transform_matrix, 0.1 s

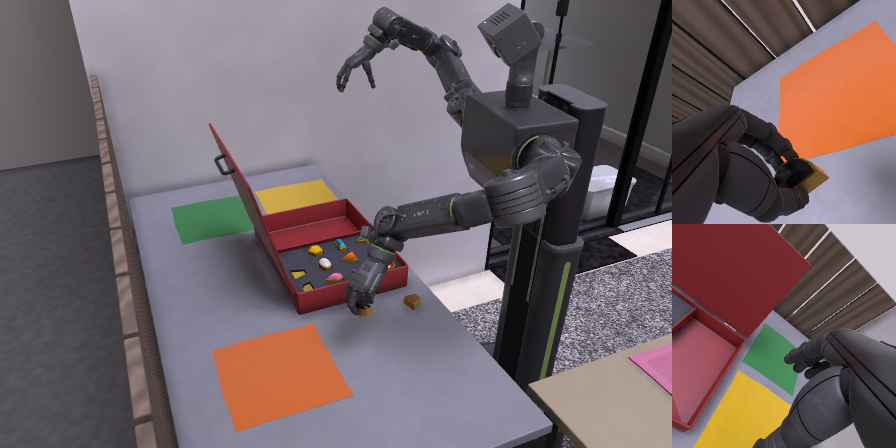R 353 -380 438, 0 0 -100, 100 0 0, 81, tips 13 -10 103, 18 89 104, 3 89 105, -11 90 102, -24 88 86. L 542 245 133, 0 1 -100, -86 -51 0, 20, tips 13 -23 104, 20 -55 106, 5 -55 105, -8 -36 47, -18 -35 43. Base. Camera 861 1223 951, -22 -83 -51, -96 27 -2
right matrix: 0.000 1.000 -0.002 0.353 1.000 0.000 0.001 -0.380 0.001 -0.002 -1.000 0.438; gripper: 0.081; thumb: 0.013 -0.010 0.103; index: 0.018 0.089 0.104; middle: 0.003 0.089 0.105; ring: -0.011 0.090 0.102; little: -0.024 0.088 0.086
left matrix: 0.506 -0.863 -0.005 0.542 -0.863 -0.506 0.008 0.245 -0.010 0.000 -1.000 0.133; gripper: 0.020; thumb: 0.013 -0.023 0.104; index: 0.020 -0.055 0.106; middle: 0.005 -0.055 0.105; ring: -0.008 -0.036 0.047; little: -0.018 -0.035 0.043
base: 0.000 0.000 0.000

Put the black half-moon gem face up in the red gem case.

right matrix: 0.000 1.000 -0.001 0.353 1.000 0.000 0.000 -0.380 0.000 -0.001 -1.000 0.438
left matrix: 0.316 -0.949 0.001 0.558 -0.949 -0.316 0.002 0.204 -0.002 -0.002 -1.000 0.139; gripper: 0.005; thumb: 0.014 -0.038 0.100; index: 0.019 -0.047 0.103; middle: 0.005 -0.049 0.103; little: -0.018 -0.034 0.043
